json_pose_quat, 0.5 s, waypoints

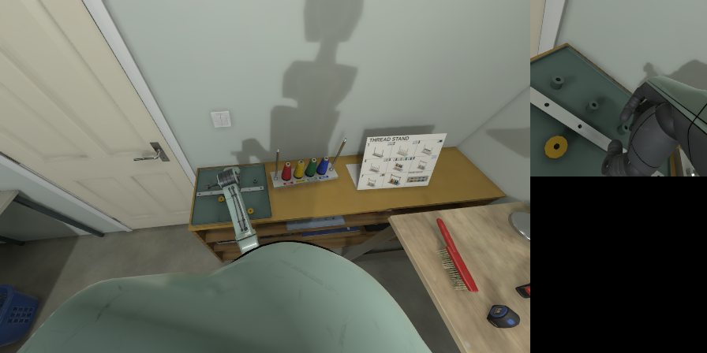R 501 405 72, 1 0 -100, 86 51 0, 21, tips 22 29 129, 23 84 130, 8 52 90, -13 48 80. Base. Head 24 54. Camera 97 30 865, 54 24 -81, 41 -91 0
{"arm": {"position": [0.501, 0.405, 0.072], "rotation": [0.003, 0.494, 0.869, 0.000], "gripper": 0.021, "thumb": [0.022, 0.029, 0.129], "index": [0.023, 0.084, 0.130], "middle": [0.008, 0.052, 0.090], "ring": [-0.013, 0.048, 0.080]}, "base": [0.000, 0.000, 0.000], "head": [0.420, 0.937]}

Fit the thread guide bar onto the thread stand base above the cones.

{"arm": {"position": [0.495, 0.425, 0.037], "rotation": [0.002, 0.494, 0.870, 0.004], "thumb": [0.022, 0.028, 0.129], "middle": [0.008, 0.053, 0.090], "ring": [-0.013, 0.049, 0.080]}}
